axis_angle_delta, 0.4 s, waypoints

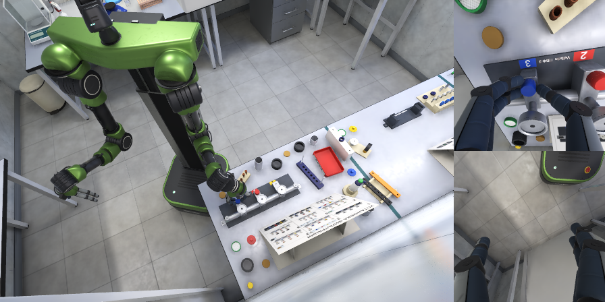R 445 -326 109, 0 0 -100, -15 99 0, 126, tips 0 -75 146, 12 74 147, -12 74 147. L 301 440 60, 14 2 -99, -38 93 -4, 20, tips 0 19 143, 12 -17 145, -12 -18 146. Base. Camera 639 586 1218, -45 -19 -87, -22 97 -10

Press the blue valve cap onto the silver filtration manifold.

right position: 0.0 0.0 0.0; thumb: 0.0 0.0 0.0; index: 0.0 0.0 0.0; middle: 0.0 0.0 0.0
left position: 0.0 0.0 1.4; rotation: 0.12 -0.21 -0.97 0.4; gripper: 3.7; thumb: 0.0 0.8 0.2; index: 0.0 -1.3 0.1; middle: 0.0 -1.0 0.1
base: 0.0 0.0 0.0
